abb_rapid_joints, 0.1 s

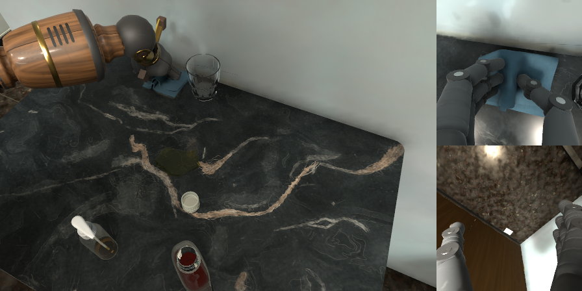R joints 56 0 16 0 -72 -90, 698 -237 -22, 0 0 -100, 0 100 0, 126, tips 0 -75 145, 23 74 147, 0 74 147, -23 74 147. L joints 1 49 76 21 -67 136, 480 704 28, 20 49 -85, 77 -61 -17, 18, tips 0 20 145, 23 -15 147, 0 -15 147, -23 -23 147. Torso joints 732. Camera 418 77 582, 18 53 -83, 94 -34 -1
T_ROB_R: MoveAbsJ [55.7,0.0,16.1,0.0,-71.8,-90.0], vmax, fine, tool0;
T_ROB_R: g_MoveTo 126.1;
T_ROB_R: Set_thumb [0.0,-75.3,145.1];
T_ROB_R: Set_index [23.0,73.6,146.7];
T_ROB_R: Set_middle [0.0,73.6,146.7];
T_ROB_R: Set_ring [-23.0,73.6,146.7];
T_ROB_L: MoveAbsJ [1.5,49.0,76.4,20.9,-67.0,136.4], vmax, fine, tool0;
T_ROB_L: g_MoveTo 17.7;
T_ROB_L: Set_thumb [0.0,19.9,145.0];
T_ROB_L: Set_index [23.0,-15.4,146.8];
T_ROB_L: Set_middle [0.0,-15.4,146.9];
T_ROB_L: Set_ring [-23.0,-23.3,147.2];
Set_torso [731.7];

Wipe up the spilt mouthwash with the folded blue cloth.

T_ROB_R: MoveAbsJ [56.2,0.0,15.1,-0.1,-71.3,-89.9], vmax, fine, tool0;
T_ROB_L: MoveAbsJ [1.6,48.9,76.2,20.9,-66.7,136.4], vmax, fine, tool0;
T_ROB_L: g_MoveTo 7.8;
T_ROB_L: Set_thumb [0.0,14.9,145.0];
T_ROB_L: Set_index [23.0,-9.4,146.8];
T_ROB_L: Set_middle [0.0,-9.4,146.9];
T_ROB_L: Set_ring [-23.0,-17.4,147.2];
